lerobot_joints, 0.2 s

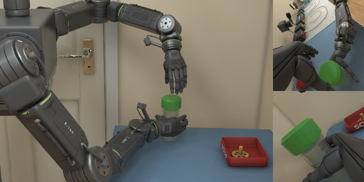R joints 28 -1 -68 77 -48 -23 160, 492 234 895, 18 97 -16, 98 -18 1, 80, tips 13 -9 104, 18 85 105, 4 81 106, -11 81 103, -23 83 88. L joints 101 62 -107 101 125 -59 -58, 482 218 1015, 0 0 -100, -9 100 0, 81, tips 13 11 103, 17 -89 104, 3 -89 105, -11 -89 102, -24 -87 86. Torso joints 748. Base. Camera 287 -1091 1466, 6 94 -34, 100 -6 1
{"right_j1.pos": 28.4, "right_j2.pos": -0.8, "right_j3.pos": -67.7, "right_j4.pos": 76.6, "right_j5.pos": -48.5, "right_j6.pos": -23.3, "right_j7.pos": 159.9, "right_grip.pos": 99, "right_thumb_x.pos": 12.6, "right_thumb_y.pos": -9.3, "right_thumb_z.pos": 103.5, "right_index_x.pos": 17.8, "right_index_y.pos": 84.8, "right_index_z.pos": 105.3, "right_middle_x.pos": 3.6, "right_middle_y.pos": 80.9, "right_middle_z.pos": 106.1, "right_ring_x.pos": -10.6, "right_ring_y.pos": 81.0, "right_ring_z.pos": 102.5, "right_little_x.pos": -22.8, "right_little_y.pos": 82.9, "right_little_z.pos": 88.4, "left_j1.pos": 101.0, "left_j2.pos": 61.9, "left_j3.pos": -106.9, "left_j4.pos": 100.8, "left_j5.pos": 124.7, "left_j6.pos": -58.7, "left_j7.pos": -57.9, "left_grip.pos": 100, "left_thumb_x.pos": 13.4, "left_thumb_y.pos": 10.8, "left_thumb_z.pos": 103.1, "left_index_x.pos": 17.5, "left_index_y.pos": -88.9, "left_index_z.pos": 104.3, "left_middle_x.pos": 3.1, "left_middle_y.pos": -89.4, "left_middle_z.pos": 105.3, "left_ring_x.pos": -10.6, "left_ring_y.pos": -88.9, "left_ring_z.pos": 102.3, "left_little_x.pos": -23.6, "left_little_y.pos": -87.4, "left_little_z.pos": 86.0, "t1.pos": 747.9, "forward.pos": 0.0, "left.pos": 0.0, "turn_left.pos": 0.0}

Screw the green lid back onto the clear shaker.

{"right_j1.pos": 26.7, "right_j2.pos": 3.5, "right_j3.pos": -66.4, "right_j4.pos": 82.6, "right_j5.pos": -44.4, "right_j6.pos": -23.4, "right_j7.pos": 155.4, "right_grip.pos": 100, "right_thumb_x.pos": 12.6, "right_thumb_y.pos": -11.0, "right_thumb_z.pos": 103.3, "right_index_x.pos": 17.6, "right_index_y.pos": 88.8, "right_index_z.pos": 104.4, "right_middle_x.pos": 3.6, "right_middle_y.pos": 89.4, "right_middle_z.pos": 105.7, "right_ring_x.pos": -10.6, "right_ring_y.pos": 88.4, "right_ring_z.pos": 102.4, "right_little_x.pos": -23.7, "right_little_y.pos": 88.1, "right_little_z.pos": 85.8, "left_j1.pos": 105.8, "left_j2.pos": 63.2, "left_j3.pos": -105.6, "left_j4.pos": 103.6, "left_j5.pos": 125.6, "left_j6.pos": -62.4, "left_j7.pos": -53.6, "left_grip.pos": 100, "left_thumb_x.pos": 12.6, "left_thumb_y.pos": 10.5, "left_thumb_z.pos": 103.2, "left_index_x.pos": 17.4, "left_index_y.pos": -89.1, "left_index_z.pos": 104.6, "left_middle_x.pos": 3.2, "left_middle_y.pos": -89.7, "left_middle_z.pos": 105.2, "left_ring_x.pos": -10.6, "left_ring_y.pos": -89.7, "left_ring_z.pos": 102.4, "left_little_x.pos": -23.4, "left_little_y.pos": -87.8, "left_little_z.pos": 85.9, "t1.pos": 748.0, "forward.pos": 0.1, "left.pos": -0.1, "turn_left.pos": 0.0}
